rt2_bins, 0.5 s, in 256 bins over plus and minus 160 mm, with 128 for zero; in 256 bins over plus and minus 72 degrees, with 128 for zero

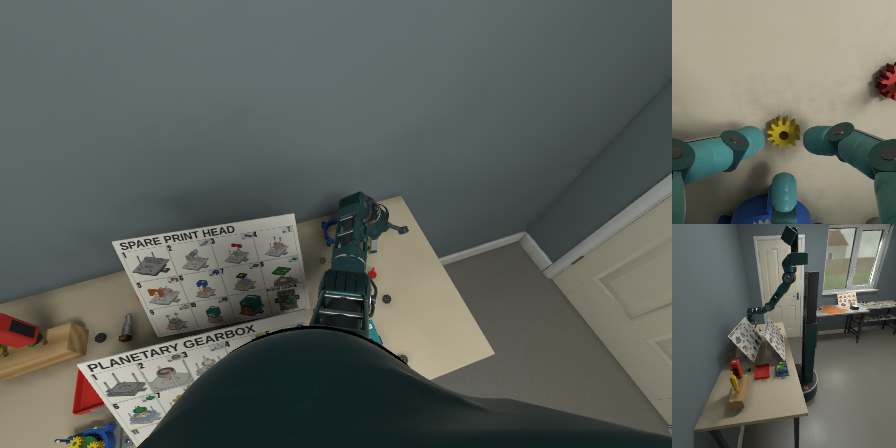R 552 -231 43, 0 0 -100, -39 92 0, 32, tips 0 -25 152, 21 12 152, -22 12 152. Base. Camera 99 -16 856, 55 -13 -82, -23 -97 0

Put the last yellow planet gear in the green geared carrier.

0 127 127 109 128 128 128 200 128 128 128 128 128 128 128 128 128 128 128 128
